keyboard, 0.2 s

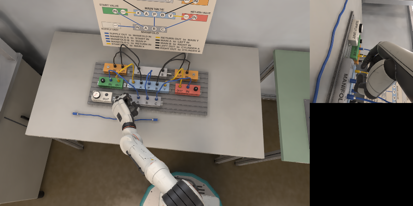R -128 1148 413, 39 52 76, -84 -14 53, 8, tips 24 46 155, 25 88 157, 9 62 105, -14 57 94, -31 56 84. Base. Camera 1230, 0 95 32, 100 0 0

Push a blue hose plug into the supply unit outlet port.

> a32 f4 s8 k5 e5 j9
